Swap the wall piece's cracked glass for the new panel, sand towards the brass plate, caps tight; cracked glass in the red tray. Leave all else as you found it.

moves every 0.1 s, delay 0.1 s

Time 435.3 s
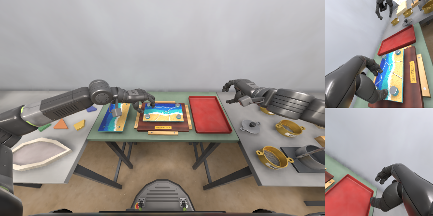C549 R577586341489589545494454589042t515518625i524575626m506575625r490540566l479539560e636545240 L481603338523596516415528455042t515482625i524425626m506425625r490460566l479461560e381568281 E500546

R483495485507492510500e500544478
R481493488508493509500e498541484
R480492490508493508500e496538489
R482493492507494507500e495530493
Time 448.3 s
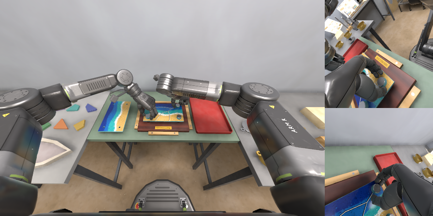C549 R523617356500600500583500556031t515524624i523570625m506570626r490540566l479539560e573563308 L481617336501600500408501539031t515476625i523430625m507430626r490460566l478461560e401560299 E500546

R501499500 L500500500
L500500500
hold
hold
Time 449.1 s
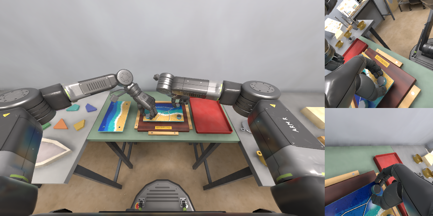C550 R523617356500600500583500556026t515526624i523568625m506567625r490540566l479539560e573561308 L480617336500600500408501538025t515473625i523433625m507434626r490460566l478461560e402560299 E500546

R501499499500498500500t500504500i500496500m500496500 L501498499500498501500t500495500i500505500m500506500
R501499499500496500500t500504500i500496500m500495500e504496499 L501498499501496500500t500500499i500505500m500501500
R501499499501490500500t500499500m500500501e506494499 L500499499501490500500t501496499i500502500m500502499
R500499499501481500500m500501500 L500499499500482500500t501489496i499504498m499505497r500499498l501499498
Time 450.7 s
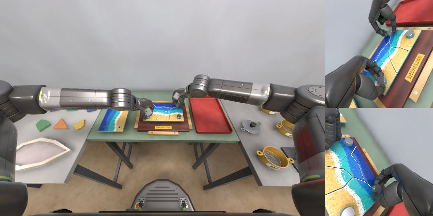C549 R523617356501600499447501585017t516531624i524562625m506563625r490541558l479540553e603556296 L480617336500600500456500410017t514470624i523437625m506438625r490459557l478459552e393550294 E500546

R500498500501460501500i499493498m500491496r500501499l500501499 L501499500500459501500e530505520
R500498500500460501500l500501499 L501499500500460501500
R500498500500458501500r499501499e487525507 L501498500500458501500r499498499
R500498500500455501500 L501498500500454501500
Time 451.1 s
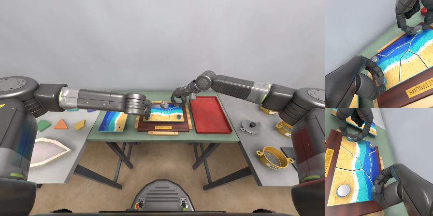C549 R524617357501600500411501545017t516531624i524562625m506563625r490542557l478542551e603558296 L480617336501600500509500400017t514470624i523438625m506439625r490458556l478458551e403552301 E500546

R499498500500451501500 L501499500500451501500e544507519
R499498500500447500500 L501499500500447501500e547493517
R499498499500444500500 L501499500499445501500e550475514
R499497498499442500500 L500498500499442501500e549470510
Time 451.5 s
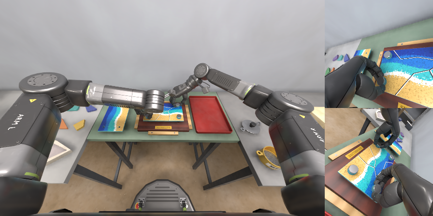C549 R524617357500600501402500480017t517531624i524562625m506563625r490542556l478542551e592566301 L480617336501600500569500428017t514470624i523438625m506438625r490457556l478458551e419554308 E500546

R498497498499453500500 L500498500500453501500
R498497498499475500500t498515495m500492497r500501499 L500498499500474501500
hold
hold
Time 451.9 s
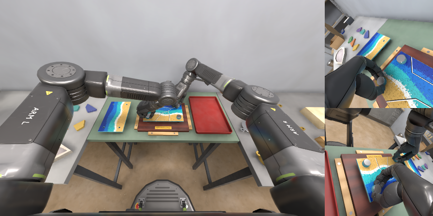C549 R524618357499600500424499435017t516531624i524562625m506562625r490543556l478542551e574565307 L480617336500600501596500471017t513470624i523437625m506438625r490457556l478458551e433547310 E500546

R498497497500499499500
hold
hold
R499497498499501500500t499512497i499496499m500494498 L500498500499501500500t504487497i499506498m500506498
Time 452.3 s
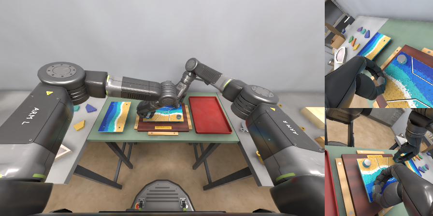C549 R523618357500600501424500435017t515530624i524562625m506562625r490543556l478542551e574565308 L480617336500600501596501471017t514470624i523437625m506438625r490457556l478458551e433547310 E500546

R499497499499504500500t500504499i500499499m500498499 L500498500499504500500t501496499i500502499m500502499
R499498499499511500500t500499500i500501500m500501500 L500498500499511500500t500501500i500499500m500499500e496494499
R499498499500519499500t500499500i500501500m500501500 L500499500500519500500t500501500i500499500m500499500
R500499499500534499500t500499500i500502500m500502500e539502488 L500499500500534500500t500502500i500498500m500498500
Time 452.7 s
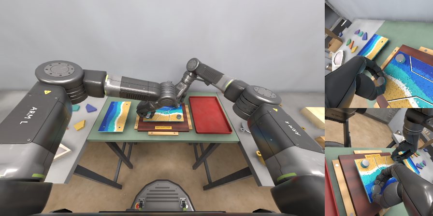C549 R524617357500600500418500442020t515528624i524563625m506563625r490543556l478542551e575565307 L480617337500600500593500462020t513471624i524436625m506436625r490457556l478458551e432546310 E500546

R500499499500547500500t500499500i500502500m500503500 L500499499499547500500t500502500i500497500m500498500
R501499498500554500500t500496500i500505500m500505500r500499501l500499501 L499499498499553500500t501504499i500495500m500495499r500501501l500501501e463484489
R500499498500554500500i499505500m500505500r500499502l500500503 L499498498500553500500t501504500m500495500r500501502
R499498498500550501500r500499505l500499504e534481483 L499498498500549500500t501503500i500497500r500502506l501502505
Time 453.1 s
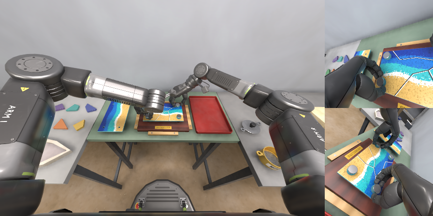C550 R523617357501600500400501500026t515526624i524567625m506567625r490542556l478542551e592565301 L480617337500600500554500416027t514474624i523432625m506433625r490457556l478458551e422542307 E500546

R499500498500545501500i500502500r500499504l501498506 L499500498500545500500r500501504l501501504
R500499499500541501500r500499507 L498500500500541500500t501500500r500501507l501502506e465496483
R500499499500539500500l500499502 L499499500500539499500r500501505
R500499499500538500500r500499504l500500502e502480499 L499499499500537499500l501501504
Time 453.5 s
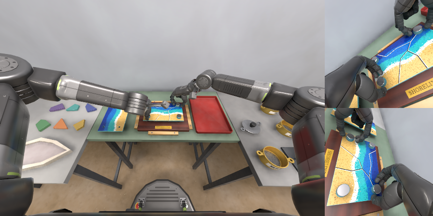C550 R524617357500600500418500557031t515524624i524570625m506570625r490541563l478540557e603557295 L481617337499600500496500400031t515477624i524430625m506430625r490459563l478461557e408539302 E500546

R500500498500537500500r500500502 L499499498500536500500
R499499499500539500500 L499499499500538500500r500500501e482491486
R499498499500541500500r500500501 L499499500499540500500
R499498500501540500500 L500499500499539499500e501475493
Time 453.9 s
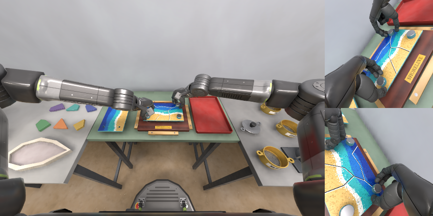C549 R524617357500600499456501590031t515524624i524570625m506570625r490540566l478540559e602552296 L481617336499600500447500415031t515476624i524430625m506430625r490460566l479461559e399537296 E500546

R500499500501534500500l501499501 L500499500500533499500
R500499500500529499500 L500498501500527499500e503491499
R501499499499526499500 L500499500500524500500e494513500
R500499499500525499500 L500499500500524500500e486533500
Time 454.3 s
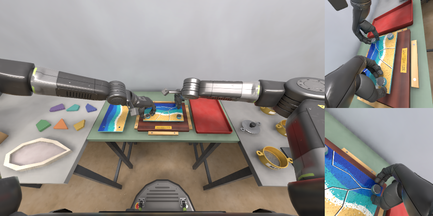C549 R523617357500600500500500600031t515524624i524570625m506570625r490540566l479539560e596553300 L480617337499600500416499446031t515476624i524430625m506430625r490460566l479461559e399530294 E500546

R500499499500528500500 L500499499500529500500e484549500
R499499499500533500500 L500499499500535499500e489556502
R499499499500537500500 L499499499500539499500e499551505
R500500499500544499500 L499500499500545500500
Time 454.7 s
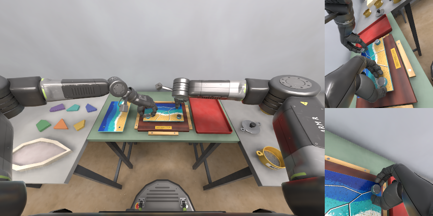C549 R524617357499600500540500592031t515524624i524570625m506570625r490540566l479539560e588554304 L481617337500600500401500483031t515476624i524430625m506430625r490460566l479461559e394546294 E500546

R501499499500550499500e457508513 L500499499500550500500
R500499498499538499500 L502498498500538499500
R500499498500519500500 L502499498500519499500
L501499498
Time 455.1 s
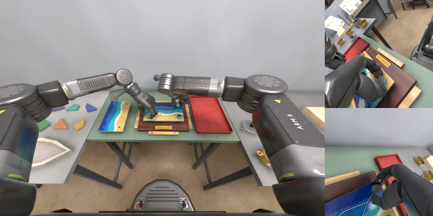C550 R524617356500600500582500558031t515524624i524570625m506570625r490540566l479539560e574556308 L481616336501600499407501537031t515476624i524430625m506430625r490460566l479461559e401557299 E500546

R501498498500500500500
hold
hold
Rt500505500i500497500m500496500 Lt500496500i500504500m500504500
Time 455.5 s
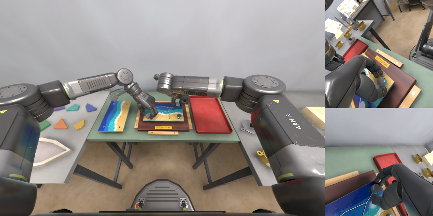C550 R524616357500600500583500556031t515524624i524570625m506570625r490540566l479539560e573556309 L481616336501600499408501539031t515476624i524430625m506430625r490460566l479461559e402557300 E500546

Ri500496500m500495500 L501499500501499501500m500505500
R501499499t500505500m500495500 Lt500496500i500504500m500505500
R501499499500499500500t500504500i500496500m500495500 Lt500497500i500504500m500505500
R501499499500498500500t500504500i500496500m500495500 L500499498500499500500t500497500i500504500m500505500
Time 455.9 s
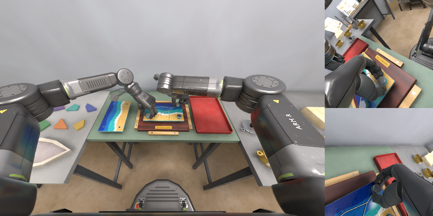C550 R524617357500600500582500557022t515528624i524566625m506565625r490540566l479539560e573556309 L481616337500600500408500538023t515473624i523434625m506435625r490460566l479461559e402557299 E500546

R501499500500496500500t500499500i500496500m500495500 L500499499500497500500t500497500i500505500m500505500
R501499499500490500500t500501499i500501500m500499499 L500499499500490500500t500499500i500501500m500501500
R500499499500482500500t500508497i499498499m500497498r500500499l500500499 L500499499500481500500t501494498i499503499m500503498r500500499l500500499
R500499499500469500500t501516496i499496499m500495498r500500497l500500497 L500499499500469500500t501487496i499505498m500505497r500500497l500500498e482489488
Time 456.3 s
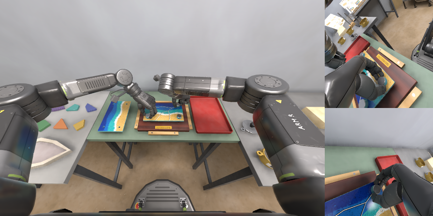C550 R524617357500600500577500564020t516528624i524564625m506562625r490540566l479539560e574556308 L481616336500600500405500530020t515472624i524437626m506438626r490460566l479461559e401557299 E500546

R500499499500459501500i499494498m500494498l501500497 L500499499500458500500t502486496i499506498m500506497l501500497e482477487
R501498499500456501500t500512497i499495499r500500497 L501499499501457500500t502488497r500500497
R501498500501461501500t500513496i499494498m500493497r500500497l501501497e533494487 L501499499501461500500t502487497i499507498m500506498r500500497l501499497
R500499500501465501500t500511497i499495499m500494498 L501499498500465500500t503485496i499508498m500507497
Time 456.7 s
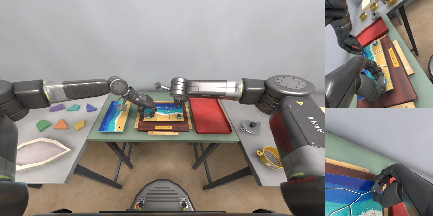C549 R524617357500600499534501594018t516531624i524564625m506562625r490540563l479539557e586554305 L480617337499600500402499478018t514470624i524437625m506439625r490460563l479461557e394550294 E500546

R500499500500466501500m500495498r500500497 L501499498500466500500r500500497l500500498e499486497
R500498499500466500500r500500497l500500498 L501499498500466499500r500499497l500500498
R500498499500465500500l500500498 L501499498500464499500l500500498
R500499499500464501500t500513496m500494497r500501497l500500498e518496489 L501499498500463500500
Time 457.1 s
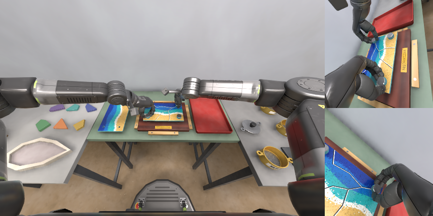C550 R524617357501600500488501599018t516530624i524564625m506562625r490540560l479540554e596553300 L480616337500600500422500437017t514470624i524438625m506439625r490459559l479461554e393543293 E500546

R500499499500463501500t500511497m500495498l500501498e515491490 L501499499500462500500r500499498l500499498
R500499499500462501500 L501499499500461500500
R500498499500462501500t500513497r500501499 L501499499501461500500
R499499499501462501500t500514496i499494498m500493497l500501499 L502499499501461500500t504484495r500499499l500499499
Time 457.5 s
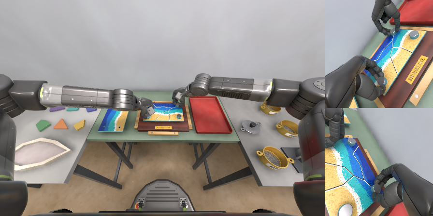C549 R524617357501600499442501582018t516530624i524564625m506562625r490541557l478541551e602551296 L480617337500600500463500407017t514470624i524438625m506439625r490458557l478460552e396546295 E500546

R499498499501462501500t500516495i499493498r500501499 L501499499500462500500e528505518
R499498499501462501500m500492497r499501499e495526503 L501499499500462501500
R499498499500458500500r499501499e487540506 L501499500500459501500
R499499499500454500500m500493497r499502499 L502499500500454501500
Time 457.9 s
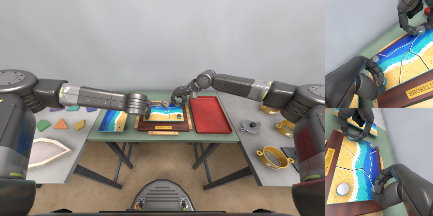C549 R524617357500600500410500543017t515530624i524563625m506562625r490542556l478542551e602556296 L480617337500600501513501401017t514470624i524438625m506439625r490457556l478459551e405548302 E500546

R499499499500450501500 L501499500499450500500e544511518
R499498498500447501500 L501499499499446500500t506484495l500499500e548499516
R499498498500443500500 L501500499499444501500e550480512
R499498498500442500500 L501499500500443501500e549475508
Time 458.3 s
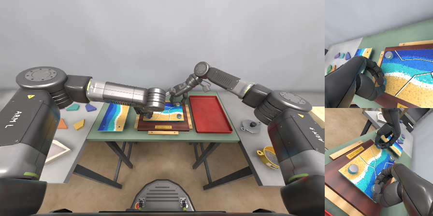C550 R524616357500600500403500477017t515531624i524563625m506562625r489543556l478542550e592565301 L480616336501600500572500431017t514470624i524438625m506439625r490457556l478458551e421549308 E500546

R499498498500457500500 L501498500500457501500
R499498497500478499500
L501499499499493500500
hold
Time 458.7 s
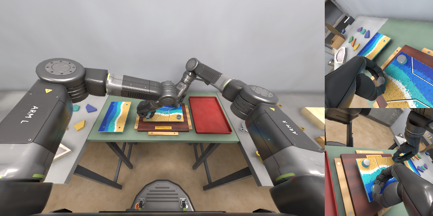C549 R523618357499600500424499435017t515531624i524563625m506562625r489543556l478542550e573565308 L480617337500600500596501471017t514470624i524438625m506438625r490457556l478458551e434545310 E500546

L501499500
R500498498499500499500t500511497i499496498m500496498 L501499500500501500500t504490497i499505498m500505498
R500498498499502499500t500503500i500499500m500499500 L500499500500502500500t501498500i500501500m500501500
R500498498500505499500t500499500i500501500m500501500 L500499500500505500500t500501500i500499500m500499500
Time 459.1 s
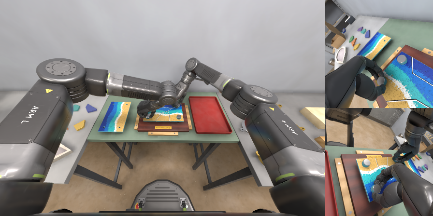C549 R523617357499600500424499435018t515530624i524563625m506562625r489543556l478542550e573565308 L480617337500600501596501471018t514470624i524438625m506438625r490457556l478458551e434545310 E500546

R500498498500512499500t500499500i500502500m500502500 L500499500499512500500t500501500i500499500m500499500
R500499499500522499500t500499500i500502500m500502500e526500494 L501499500499522500500t500502500i500498500m500498500
R501499499500537499500t500499500i500503500m500503500 L500499499499537500500t501502500i500497500m500498500e480486495
R501499498500548500500t500496499i500504500m500506500r500499502l500499501 L500499498500548500500t501505500i500494500m500494500r500501502l500501501
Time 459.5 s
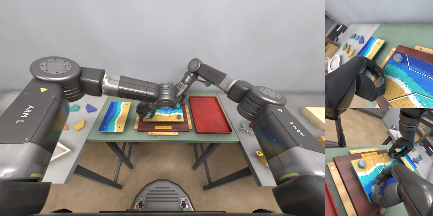C550 R523617357500600500412500453022t515527625i524565625m506564625r489543556l478542550e579565306 L481617337500600500588500452022t514473624i524436625m506435625r490457556l478458551e432544309 E500546

R501498498500554500500r501496504l501498505 L500498498500554500500t501504500r500501504l501502505
R500498498500553500500t500497500r500499505l500499504e541487480 L500498497500553500500m500496500r500501503l500501503e461489487
R499499499500548501500i500501500r500499503l501498504 L498498499500547500500t501500500m500499500r500501506l501502505
R499499499501543501500r500500506l500499504e521477489 L498499499500542500500l501501504
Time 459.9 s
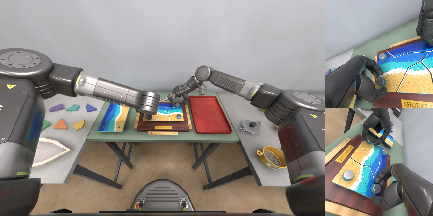C550 R523616357501600500402501521030t515524624i524569625m506570625r490541560l478540554e597563299 L481616337500600500535500406032t515477624i524431625m506430625r490459560l478459554e419538306 E500546

R499500499501540500500l501499504 L499500500500539500500r500501505l501501504
R499498499500538500500e505476497 L499500499500537500500r500500502e471497485
R500498499500537500500r500500502 L499498499500537500500r500500502l500500502
R500499499500537500500l500500501e495486503 L499498499500537499500
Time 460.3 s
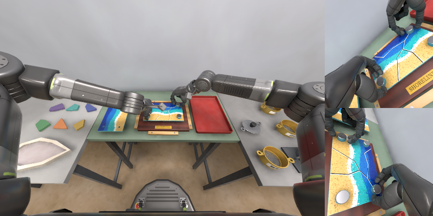C550 R523617357500600500426500568031t515524625i524569625m506570625r490541565l479539559e603554295 L481617337499600500483500401031t515476624i524430625m506430625r490460565l479461559e406536300 E500546

R500500498500541500500 L499500499499540499500
R499498499500543500500 L499500499499542500500e491484489
R499498500501540500500 L499499500500539500500e504471493
R500498500501532500500 L500498501500531499500
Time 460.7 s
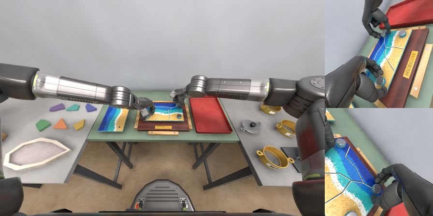C550 R524616357500600499472500596031t515524625i524569625m506570625r490540566l478539559e600550297 L481617336499600500433499425031t515476624i524430625m506430625r490459566l479461560e399533295 E500546

R501499500500527500500 L500498501500525499500e504491499
R500499499500524500500 L501497501500523500500e491516500
R499499499500523499500 L501499499500523500500e481537500
R499499499500527499500 L500499499500528500500e480551501
